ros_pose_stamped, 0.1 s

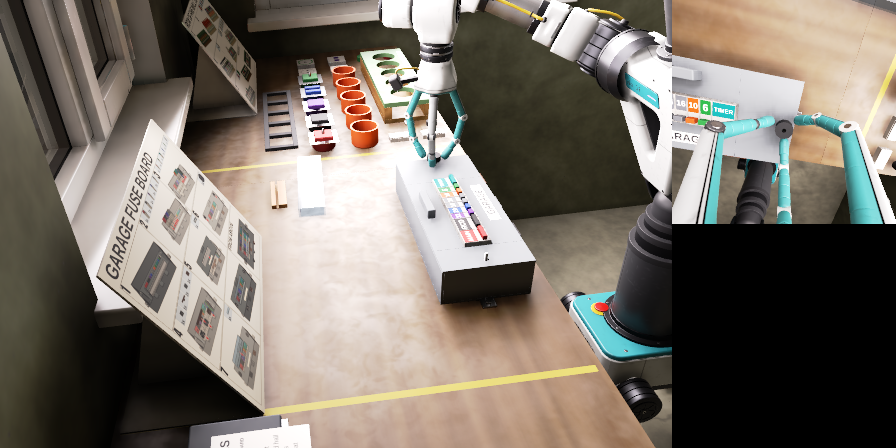R 535 -50 84, 0 0 -100, -32 -95 0, 35, tips 0 -23 199, 21 12 199, -21 12 200. Base. Camera 818 1018 666, -6 -83 -56, -99 11 -6
pose: {position: {x: 0.5353, y: -0.0502, z: 0.0837}, orientation: {x: 0.987, y: -0.162, z: -0.002, w: 0.001}}
gripper: {position: 0.0348}
thumb: {thumb_x: 0.0000, thumb_y: -0.0234, thumb_z: 0.1994}
index: {index_x: 0.0208, index_y: 0.0121, index_z: 0.1993}
middle: {middle_x: -0.0206, middle_y: 0.0121, middle_z: 0.1997}
base: {forward: 0.0000, left: 0.0000, turn_left: 0.000}

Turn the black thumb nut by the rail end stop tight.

pose: {position: {x: 0.5346, y: -0.0488, z: 0.0836}, orientation: {x: 0.990, y: 0.138, z: 0.002, w: 0.003}}
thumb: {thumb_x: 0.0000, thumb_y: -0.0226, thumb_z: 0.1993}
index: {index_x: 0.0209, index_y: 0.0122, index_z: 0.1993}
middle: {middle_x: -0.0201, middle_y: 0.0120, middle_z: 0.1996}
base: {forward: 0.0001, left: -0.0001, turn_left: 0.000}
